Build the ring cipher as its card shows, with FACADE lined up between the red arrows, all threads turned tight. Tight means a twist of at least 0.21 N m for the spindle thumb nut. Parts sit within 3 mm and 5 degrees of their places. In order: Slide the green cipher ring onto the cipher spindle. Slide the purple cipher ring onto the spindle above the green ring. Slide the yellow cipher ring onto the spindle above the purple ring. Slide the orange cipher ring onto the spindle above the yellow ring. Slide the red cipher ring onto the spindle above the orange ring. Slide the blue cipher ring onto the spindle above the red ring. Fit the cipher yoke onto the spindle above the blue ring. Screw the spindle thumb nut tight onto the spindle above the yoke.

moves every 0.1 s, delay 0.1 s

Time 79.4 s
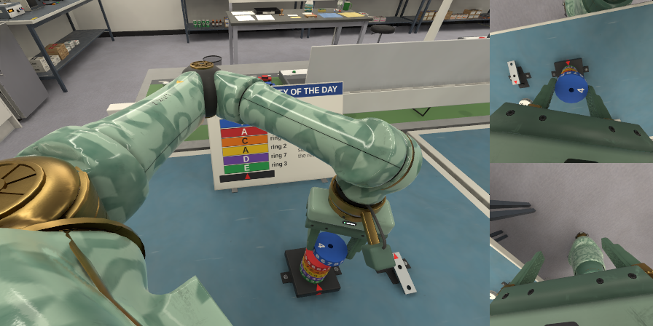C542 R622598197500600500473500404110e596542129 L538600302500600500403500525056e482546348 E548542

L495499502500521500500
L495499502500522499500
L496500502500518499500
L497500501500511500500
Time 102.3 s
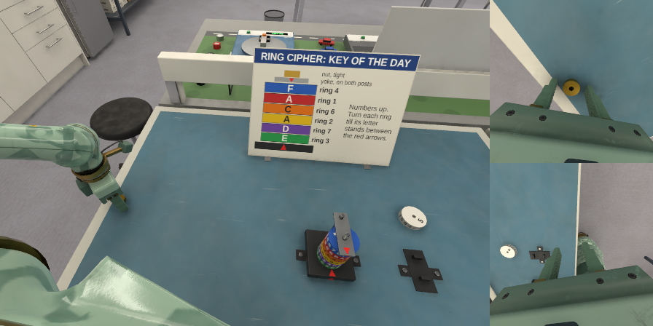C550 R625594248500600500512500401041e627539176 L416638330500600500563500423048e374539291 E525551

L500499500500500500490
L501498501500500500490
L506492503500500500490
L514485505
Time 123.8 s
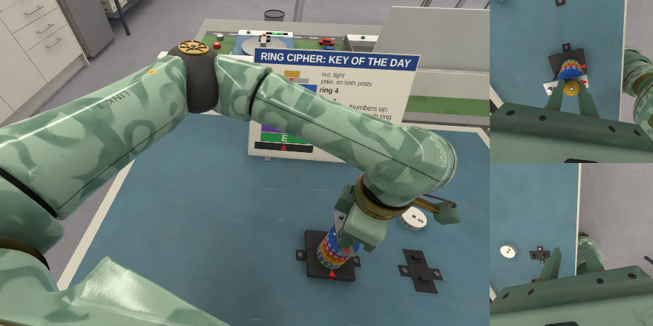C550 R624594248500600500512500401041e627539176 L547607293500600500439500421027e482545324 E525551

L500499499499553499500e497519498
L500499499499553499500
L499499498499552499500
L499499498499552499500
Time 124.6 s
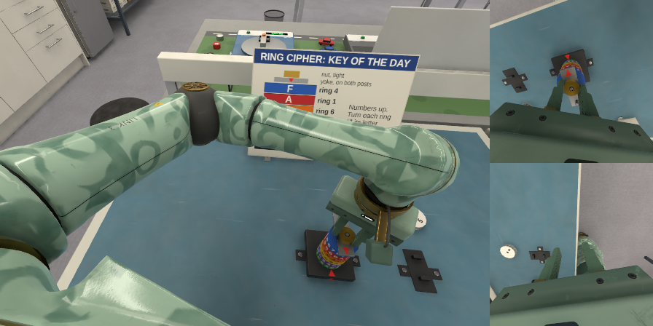C550 R624594248500600500512500401041e626539176 L547607293499600501424499565027e481559321 E525551

L499499499499553499500e499518494
L498499499499553499500
L498499499499553499500
L498499499499552499500e499517491
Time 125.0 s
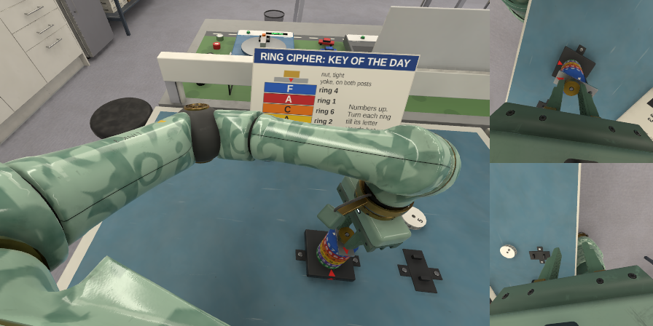C550 R624594248500600500512500401041e626539176 L547607293499600501496499600027e481566319 E525551

L498498499499553499500
L498498500499553499500
L498498500499553499500e501516490
L499498500499541500500
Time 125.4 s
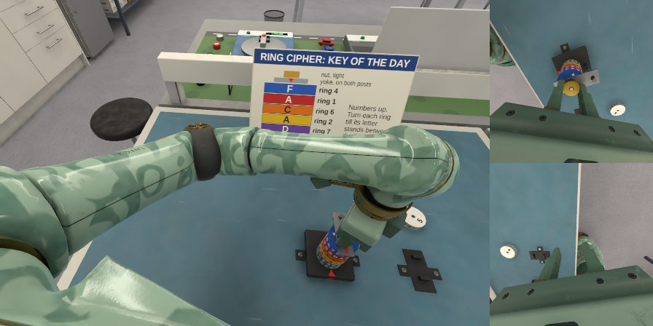C550 R624595248500600500512500401041e626539176 L547607293500600501562500579027e481573315 E525551

L499498500500519500500
hold
hold
L499498500500499500515
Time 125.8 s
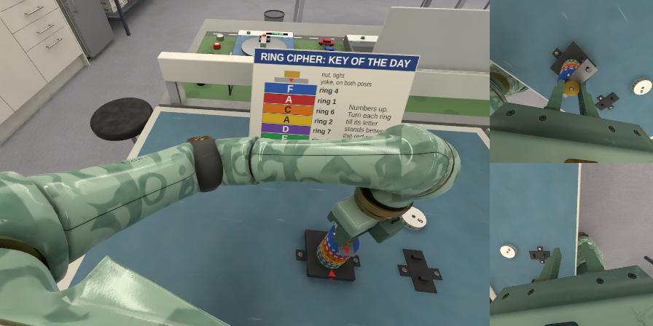C550 R624594248500600500512500401041e627539176 L547607293500600500591500541027e482577312 E525551

hold
hold
L499500500
L499500500499496500500
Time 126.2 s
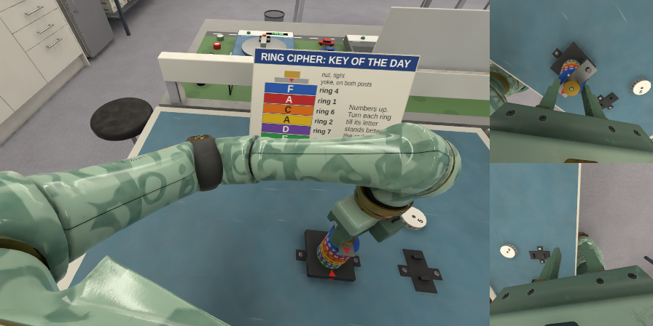C550 R625594248500600500512500401041e627539176 L547607293500600500591500542042e482576313 E525551

L499500499499478500500
L500500499500458500500
L500499500500448501500e499486509
L500499500500447501500
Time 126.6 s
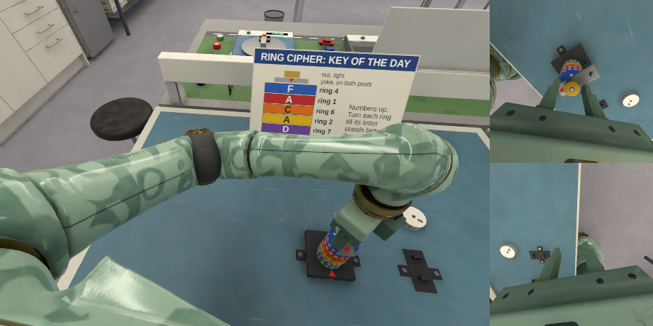C550 R624594248500600500512500401041e627539176 L547607293500600500578500562042e482573315 E525551

L500500500500448501500
L499500500500448500500e499486508
L499499500500447500500
L500499499500448501500
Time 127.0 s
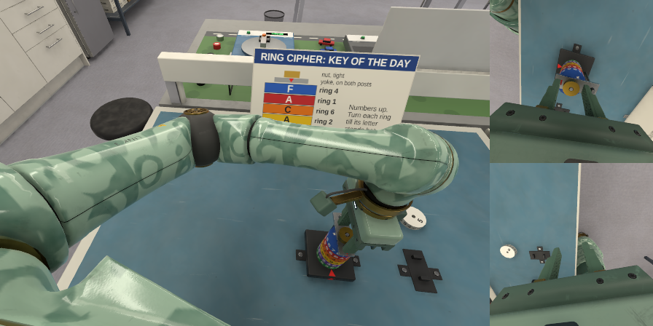C550 R624594248500600500512500401041e627539176 L547607293500600500498500600042e481567319 E525551

L500499499500448501500e500486505
L499499500500447500500
L499500500500448500500
L500500500500448501500
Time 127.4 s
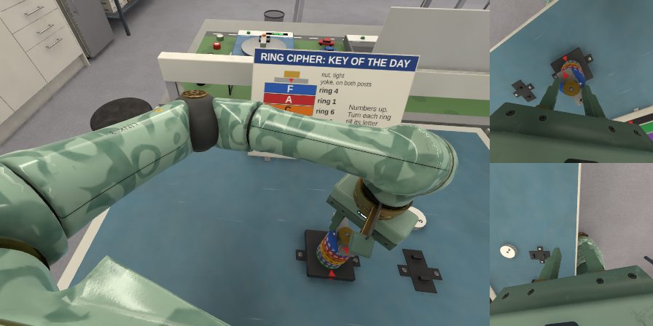C550 R624595248500600500512500401041e627539176 L547607293500600500426500568042e481560322 E525551

L500499500500447501500
L500499499500447500500e501487503
L499499499500448500500
L499499499499448501500
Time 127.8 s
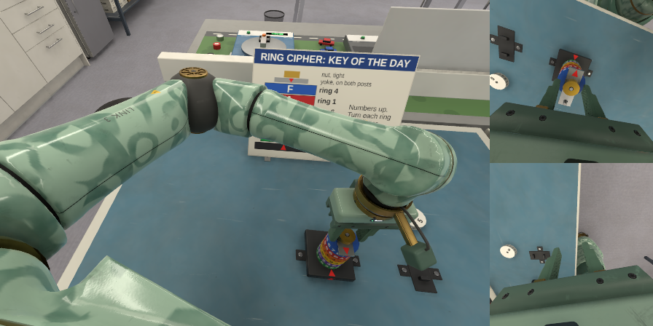C550 R624595248500600500512500401041e627539176 L547607293500600500400500493042e481553323 E525551

L500500500499447501500
L500500500500447501500
L500499500500448501500e501486501
L499499500500448500500
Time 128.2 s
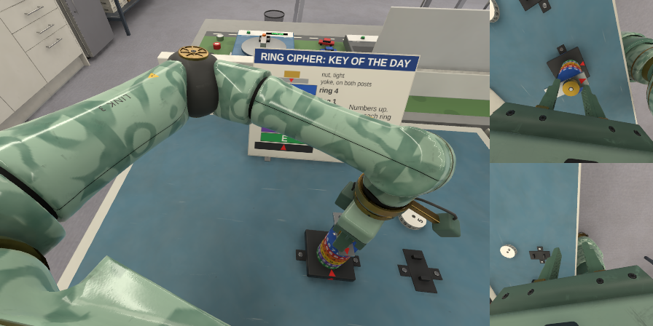C550 R624594248500600500512500401041e627539176 L547607293500600500429500429042e483545324 E525551

L499500500500448500500
L500499500500447501500
L500499499500447501500
L500500499500447500500
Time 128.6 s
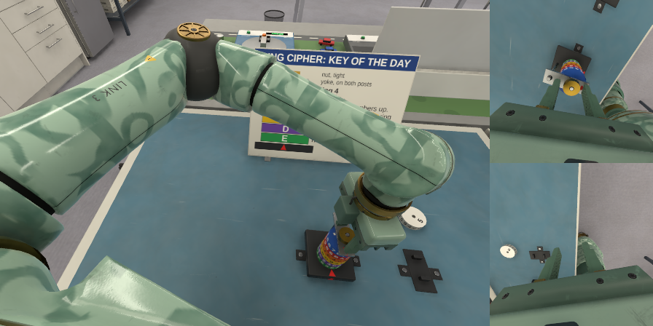C550 R624594248500600500512500401041e627539176 L547607293500600500502500400042e484538324 E525551

L499500500500448500500
L499499500500447501500e503486497
L500499500499447501500
L500499500500452500500
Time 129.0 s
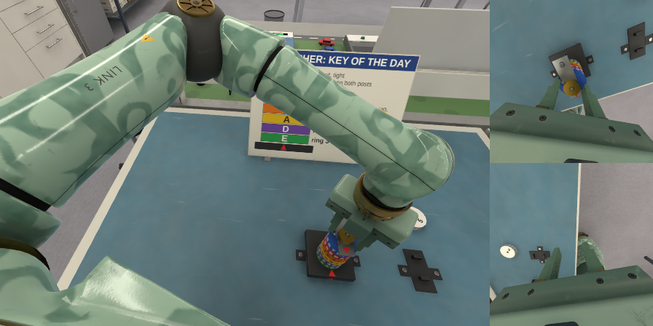C550 R624594248500600500512500401041e627539176 L547607293500600500581501441042e485531323 E525551

L499499500500470500500
L499500499500490500500
hold
hold
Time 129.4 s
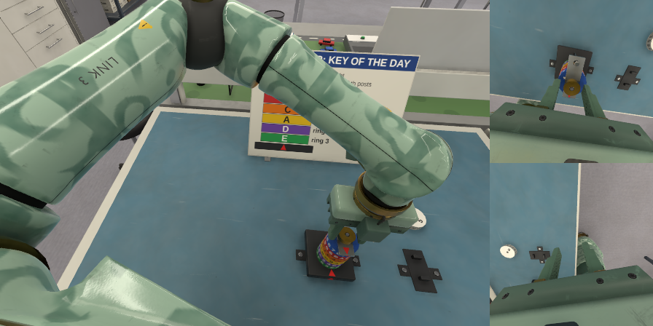C550 R624594248500600500512500401041e627539176 L547607293500600500599500485042e486526321 E525551

L500499500500501500460
L500499500500500500460
L499499500500500500471
hold
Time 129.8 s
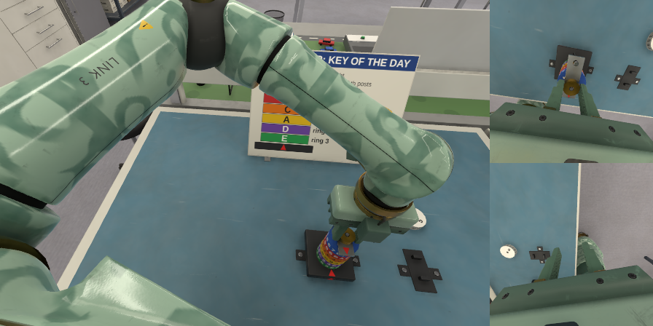C550 R624595248500600500512500401041e627539176 L547607293500600500599500484028e486526321 E525551

L499499500500504500500
L499499500500523500500
L499499500500543499500
L499499500500551499500
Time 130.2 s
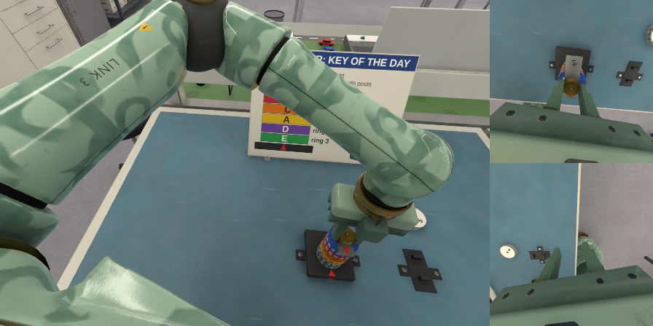C550 R624595248500600500512500401041e627539176 L547607293500600500595500469028e486528322 E525551

L499499500500552499500
L500499500500553499500
L500499500500553499500
L500499499499552499500
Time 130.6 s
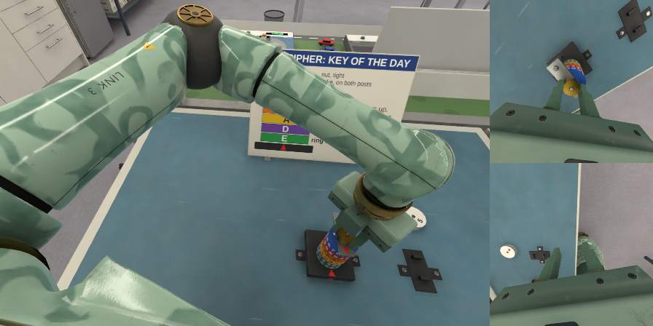C550 R624594248500600500512500401041e627539176 L547607293500600500553501415028e484535323 E525551

L500499499499552499500
L500499499499553499500e496520501
L500499499499553499500
L500499499499552499500
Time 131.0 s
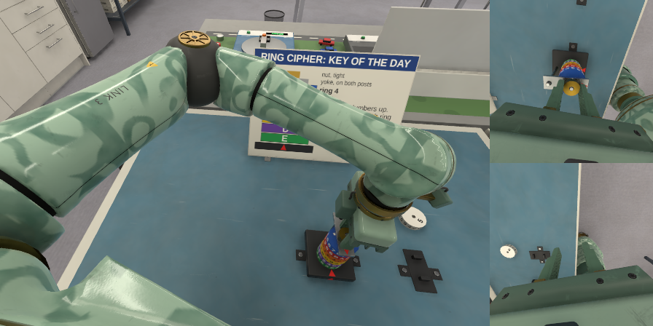C550 R624594248500600500512500401041e627539176 L547607293500600500475500403028e483543324 E525551

L500499499500553499500
L500499499500553499500
L499499499500553499500e498518498
L499499499500553499500
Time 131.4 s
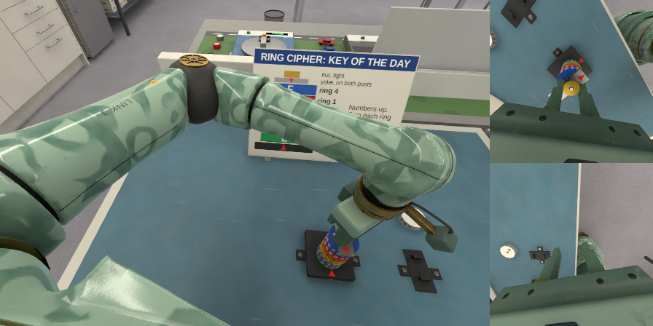C550 R624595248500600500512500401041e627539176 L547607293500600500408500461028e482550324 E525551

L499499498500552499500
L499499498500553499500
L499499498500553499500e499518495
L499499499500553499500
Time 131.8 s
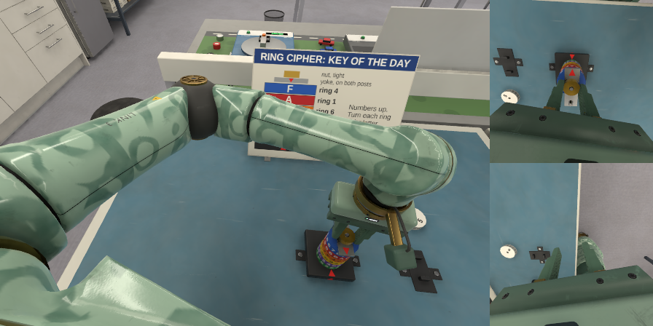C550 R624594248500600500512500401041e626539176 L547607293500600500408500539028e481557322 E525551

L499499499500553499500
L499499499500553499500e500516494
L499499499500553499500
L499499499499552499500
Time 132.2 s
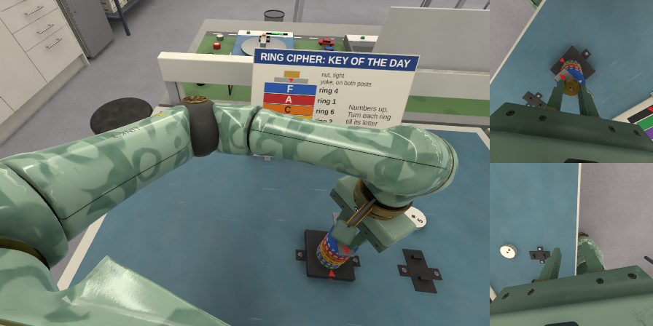C550 R624595248500600500512500401041e626539176 L547607293500600500466500594027e481564320 E525551

L499499499499552499500e500517492
L499498499499553499500
L499498499499553499500
L499498499499552499500e500517490
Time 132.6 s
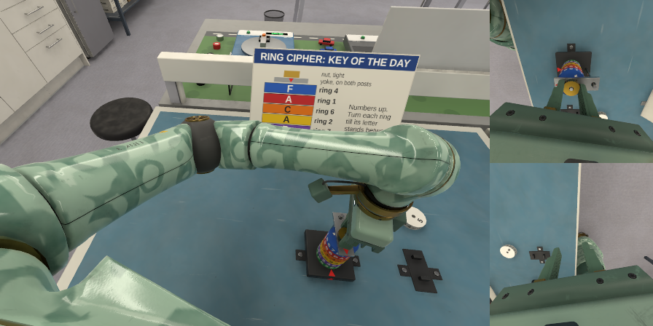C550 R624594248500600500512500401041e626539176 L547607293499600501545500589027e481571316 E525551

L499498500499549499500
L499498500499530499500
L499498500499510499500
hold
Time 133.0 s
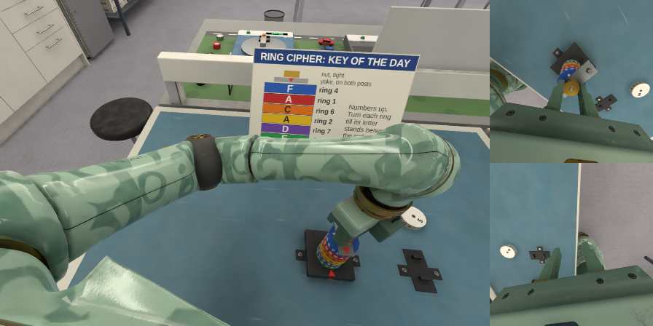C550 R624594248500600500512500401041e626539176 L547607293500600500590500543027e482576313 E525551

hold
L499498500500499500515
hold
hold
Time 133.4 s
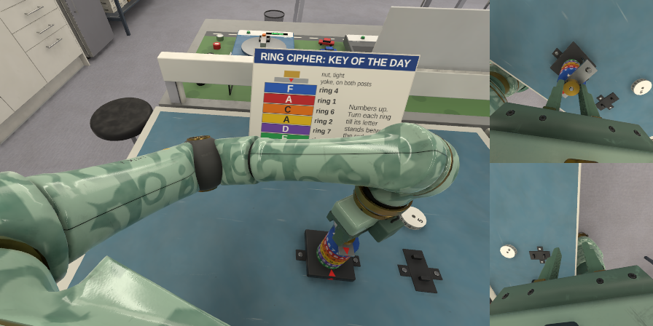C550 R624594248500600500512500401041e627539176 L547607293500600500591500542041e482577313 E525551

L499500499500500500500
L500500499500496500500
L500500499500477500500
L499500500500457501500
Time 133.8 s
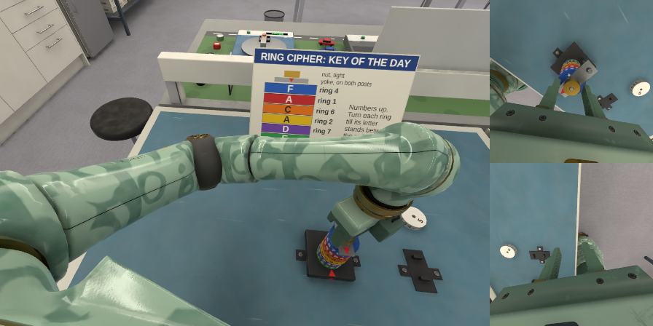C550 R624594248500600500512500401041e627539176 L547607293500600500588500548042e482576313 E525551

L499500500500449501500e499486509
L500500500500448500500
L500500500500447500500
L500499500500447501500e499485507
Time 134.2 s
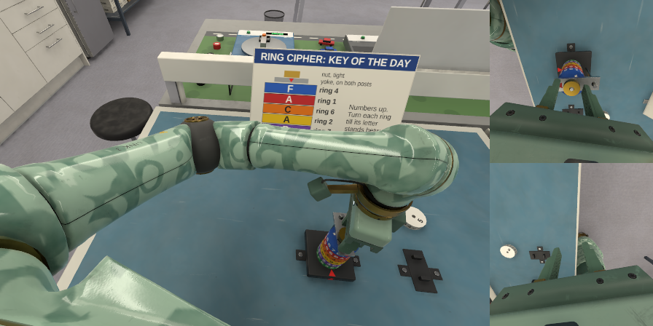C550 R624594248500600500512500401041e627539176 L547607293500600500538500592042e481570317 E525551

L500499499500447501500
L499500499500448500500
L499500500500448500500
L499500500500448501500e500487505
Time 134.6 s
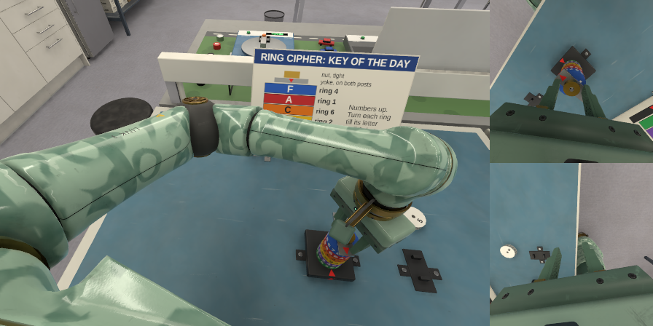C550 R625595248500600500512500401041e627539176 L547608293500600500459500591042e481563320 E525551

L500500500499448501500
L500499500500447500500
L500499500500447500500
L500500499500448501500
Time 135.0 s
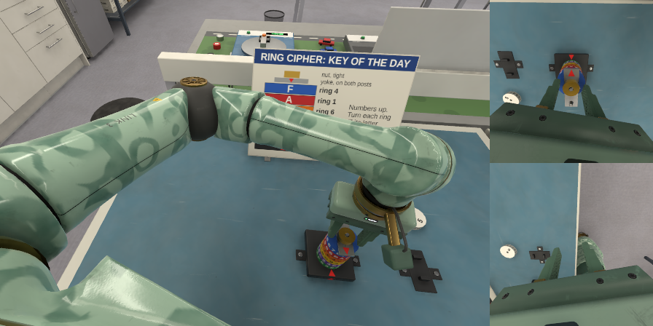C550 R624595248500600500512500401041e627539176 L547608293500600500403500523042e481556323 E525551

L499500499500448501500e502487502
L499499500500447500500
L500499500500447500500
L500500500499448501500
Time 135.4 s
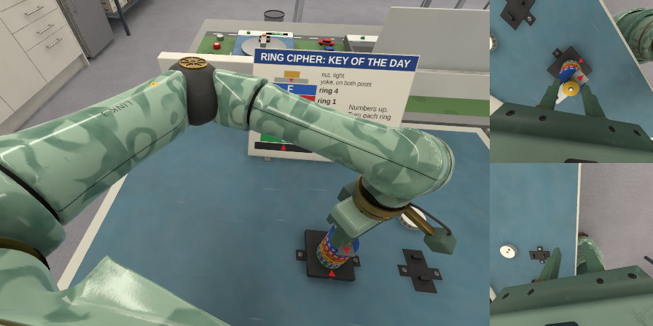C550 R624595248500600500512500401041e627539176 L547608293500600500417501445042e482550324 E525551

L500500499499448501500
L499500499500447501500e503486500
L499500500500447501500
L500499500500447500500
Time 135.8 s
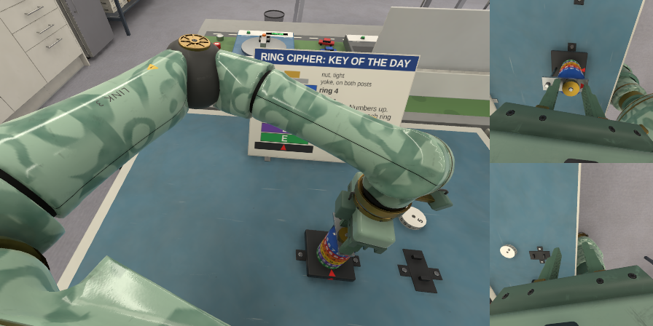C550 R624594248500600500512500401041e627539176 L547608293500600500482500402042e483542324 E525551

L500499500500447500500
L499500500500448501500
L499500500500448501500
L500500499500447500500e503486497
